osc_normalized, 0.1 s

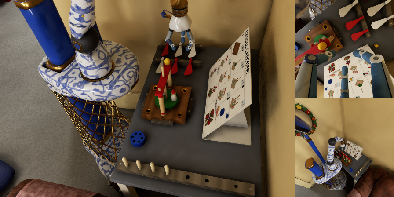R 374 227 1032, 0 -1 -100, 69 73 0, 50, tips 0 -33 147, 28 16 147, -29 17 146. Base. Camera 778 -526 1694, -43 49 -75, 84 52 -14

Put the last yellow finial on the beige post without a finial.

[0.000, 0.000, 0.000, 0.000, 0.000, 0.000, 0.30, 0.000, 0.000, 0.000, 0.000, 0.000, 0.000, 0.000, 0.000, 0.000, -0.018, 0.026, 0.000]
